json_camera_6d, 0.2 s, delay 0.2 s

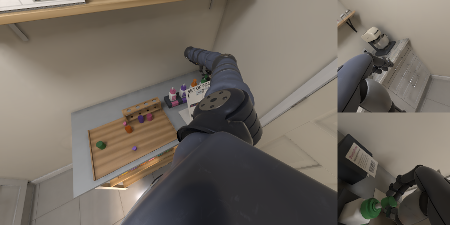R 279 -280 842, 27 70 66, 93 -36 0, 13, tips 14 30 124, 23 59 125, 6 58 125, -10 43 56, -22 42 51. L -553 336 152, -33 46 83, 90 41 13, 96, tips 15 12 123, 21 -106 124, 4 -106 125, -13 -107 122, -28 -104 102. Base. Head -54 55. Camera 708, 0 -57 -82
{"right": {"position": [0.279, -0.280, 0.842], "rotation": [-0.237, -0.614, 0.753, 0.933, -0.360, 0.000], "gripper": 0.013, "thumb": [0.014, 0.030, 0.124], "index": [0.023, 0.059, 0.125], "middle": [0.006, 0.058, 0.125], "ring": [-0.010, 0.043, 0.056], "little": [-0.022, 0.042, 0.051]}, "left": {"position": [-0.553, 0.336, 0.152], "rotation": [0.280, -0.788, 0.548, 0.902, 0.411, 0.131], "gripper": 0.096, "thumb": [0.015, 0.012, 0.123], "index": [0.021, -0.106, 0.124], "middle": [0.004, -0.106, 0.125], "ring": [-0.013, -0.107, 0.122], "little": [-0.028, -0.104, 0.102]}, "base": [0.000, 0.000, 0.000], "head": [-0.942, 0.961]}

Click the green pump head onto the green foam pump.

{"right": {"position": [0.280, -0.279, 0.844], "rotation": [-0.235, -0.614, 0.753, 0.933, -0.359, -0.001], "gripper": 0.000, "thumb": [0.015, 0.044, 0.120], "index": [0.022, 0.051, 0.122], "middle": [0.006, 0.051, 0.122], "ring": [-0.010, 0.044, 0.055], "little": [-0.021, 0.041, 0.052]}, "left": {"position": [-0.553, 0.336, 0.152], "rotation": [0.280, -0.788, 0.548, 0.902, 0.411, 0.132], "gripper": 0.096, "thumb": [0.015, 0.012, 0.123], "index": [0.021, -0.106, 0.124], "middle": [0.004, -0.106, 0.125], "ring": [-0.013, -0.107, 0.122], "little": [-0.028, -0.104, 0.102]}, "base": [0.000, 0.000, 0.000], "head": [-0.941, 0.961]}
